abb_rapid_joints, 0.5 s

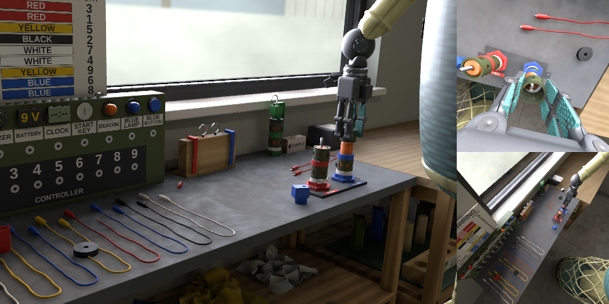R joints 149 55 -14 119 -80 -35 42, 509 -546 150, 0 0 -100, -21 -98 0, 40. Torso joints 845. Base. Camera 5 784 423, 54 -80 -24, -82 -57 5
MoveAbsJ [149.1,55.3,-13.7,119.4,-79.8,-35.0,41.9], vmax, fine, tool0;
g_MoveTo 39.7;
Set_torso [844.6];
Set_base [0.0,0.0,0.0];

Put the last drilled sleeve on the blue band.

MoveAbsJ [143.5,55.8,-11.4,118.2,-83.4,-32.4,44.9], vmax, fine, tool0;
g_MoveTo 30.1;
